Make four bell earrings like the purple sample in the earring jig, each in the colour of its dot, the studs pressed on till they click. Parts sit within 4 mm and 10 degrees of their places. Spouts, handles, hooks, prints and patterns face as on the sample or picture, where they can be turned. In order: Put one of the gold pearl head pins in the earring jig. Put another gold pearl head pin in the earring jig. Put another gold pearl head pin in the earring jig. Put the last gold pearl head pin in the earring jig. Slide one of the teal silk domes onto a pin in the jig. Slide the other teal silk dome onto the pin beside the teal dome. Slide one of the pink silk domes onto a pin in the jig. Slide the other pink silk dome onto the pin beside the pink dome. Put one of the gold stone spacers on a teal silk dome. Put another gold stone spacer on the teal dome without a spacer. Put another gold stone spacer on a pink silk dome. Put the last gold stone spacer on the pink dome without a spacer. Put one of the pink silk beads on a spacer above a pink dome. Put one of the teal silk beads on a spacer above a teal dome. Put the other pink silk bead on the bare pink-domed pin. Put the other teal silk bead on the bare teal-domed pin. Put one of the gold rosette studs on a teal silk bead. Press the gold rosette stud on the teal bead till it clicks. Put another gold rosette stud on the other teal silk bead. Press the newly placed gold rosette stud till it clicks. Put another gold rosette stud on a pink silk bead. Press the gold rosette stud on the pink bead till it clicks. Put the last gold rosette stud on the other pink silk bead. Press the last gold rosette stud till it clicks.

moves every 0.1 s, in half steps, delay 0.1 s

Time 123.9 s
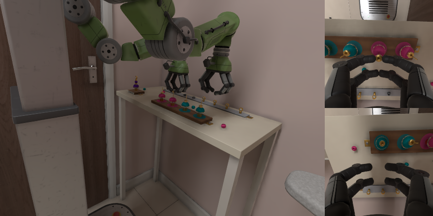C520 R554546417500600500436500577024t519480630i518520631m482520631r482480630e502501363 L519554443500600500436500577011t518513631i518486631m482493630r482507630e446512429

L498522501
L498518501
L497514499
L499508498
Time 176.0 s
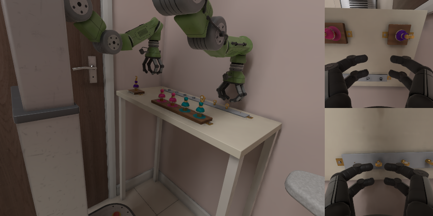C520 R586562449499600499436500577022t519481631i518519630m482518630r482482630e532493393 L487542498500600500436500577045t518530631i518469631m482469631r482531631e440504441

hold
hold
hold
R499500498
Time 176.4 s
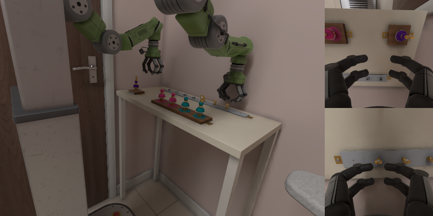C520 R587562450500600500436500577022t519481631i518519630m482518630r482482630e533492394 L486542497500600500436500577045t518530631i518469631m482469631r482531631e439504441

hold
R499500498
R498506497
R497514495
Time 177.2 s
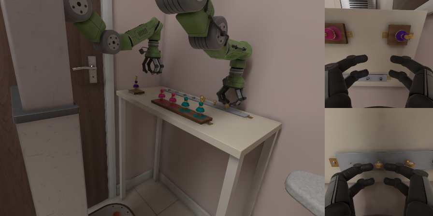C520 R587567449500600500436500577019t519483630i518518630m482517630r482483631e533493394 L486542497500600500436500577045t518530631i518469631m482469631r482531631e440504441

Rt500504500i500495500m500495500r500505500
Rt500498500i500501500m500495500r500505500
Ri500501500m500495500r500505500
Rm500495500r500505500
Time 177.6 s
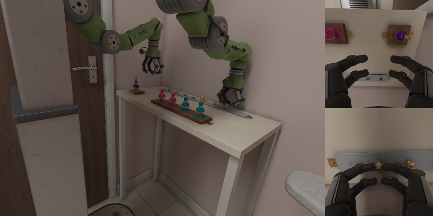C520 R587567449500600500436500577015t519485631i518515631m482511631r482489631e533493394 L486542497500600500436500577045t518530631i518469631m482469631r482531631e440504441

R499500498m500495500r500505500
Rm500495500r500505500
Rt500503499i500496498m500498498r500502498
Rt500506498i500493497m500495496r500505496
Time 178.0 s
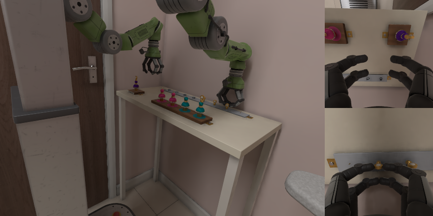C520 R587568449500600500436500577017t519483630i518516631m482507631r482493631e534493394 L487542497500600500436500577045t518530631i518469631m482469631r482531631e440504441

Rt500503500i500499500m500497499r500502499
Rt500502499i500498499m500497499r500504499
Rt500504498i500495497m500494497r500507497
Rt500505497i500491496m500491495r500509495
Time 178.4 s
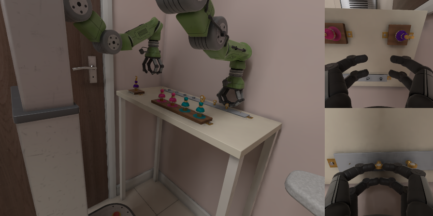C520 R587568449500600500436500577014t519485630i518515630m482506631r482494631e533493394 L486542497500600500436500577045t518530631i518469631m482469631r482531631e440504441

Ri500492496
Rt500506497i500492496m500491495r500509495
hold
hold
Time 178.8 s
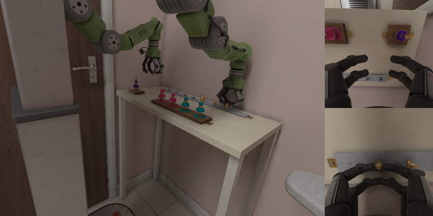C520 R587568449500600500436500577012t519486630i518514630m482506630r482495630e533493394 L487542497500600500436500577045t518530631i518469631m482469631r482531631e440504441

Rt499505498
hold
hold
R496498498
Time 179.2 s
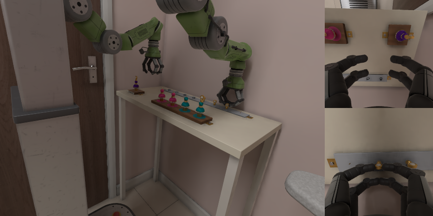C520 R587567449500600500436500577012t518486630i518514630m482506630r482495630e533493394 L486542497500600500436500577045t518530631i518469631m482469631r482531631e440504441

hold
hold
R499498498
R499496498
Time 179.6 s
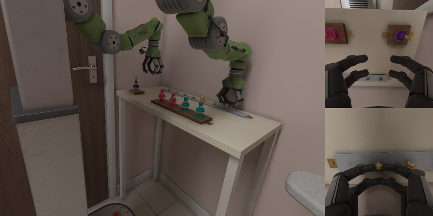C520 R587567449500600500436500577012t518486630i518514630m482506630r482495630e533493394 L487542497500600500436500577045t518530631i518469631m482469631r482531631e440504441

R499488498
R496478498
R493460495
R484446493
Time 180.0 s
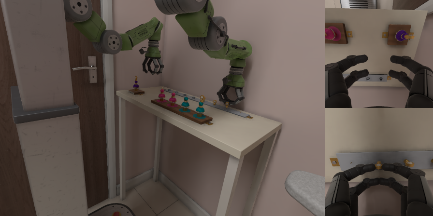C520 R587564449500600500436500577012t518486630i518514630m482506630r482495630e533493394 L487542497500600500436500577045t518530631i518469631m482469631r482531631e440504441

R463440484
R441446474
R420458466
R405466460
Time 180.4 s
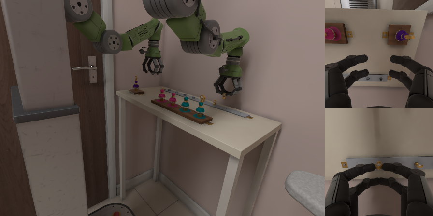C520 R578553446501600501436500577012t518486630i518514630m482506630r482495630e527496389 L487542497500600500436500577045t518530631i518469631m482469631r482531631e440504441

R399470457
R397472458
R397474458
R397476458
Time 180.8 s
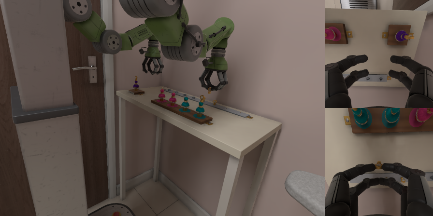C520 R556546437501600501436500577012t518486630i518514630m482506630r482495630e512502378 L486542497500600500436500577045t518530631i518469631m482469631r482531631e440504441

R402478459i499492496
R411484462i499492496
R429498469i499492497
R450508478i499492496
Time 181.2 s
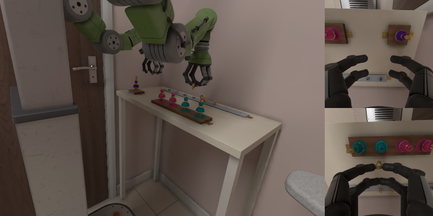C520 R536542429501600501436500577012t518486630i518514630m482506630r482495630e500504366 L486542497500600500436500577045t518530631i518469631m482469631r482531631e440504441

R474514487i499492496
R491514496i499492496
R497510499i498492496
Ri498492496
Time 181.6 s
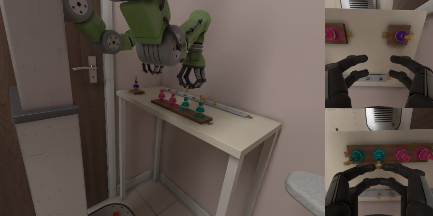C520 R532545427500600500436500577012t518486630i518514630m482506630r482495630e497505362 L486542497500600500436500577045t518530631i518469631m482469631r482531631e440504441

Ri498492496
Ri498492496
Ri498492496
Ri498492496
